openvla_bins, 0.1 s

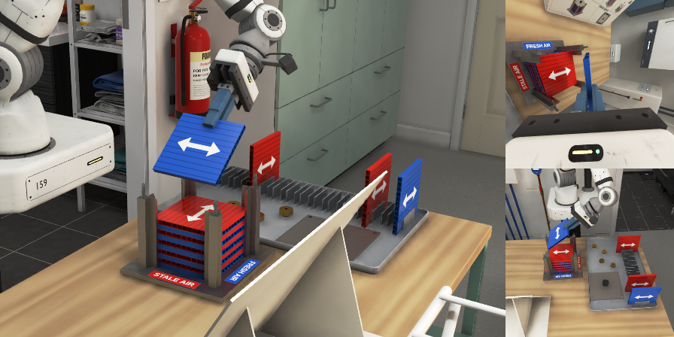R -68 -75 1323, -39 81 -44, -25 -55 -79, 8. Base. Camera 643, 3 -94 -35

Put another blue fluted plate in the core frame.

128 131 128 128 128 128 13 128 128 128
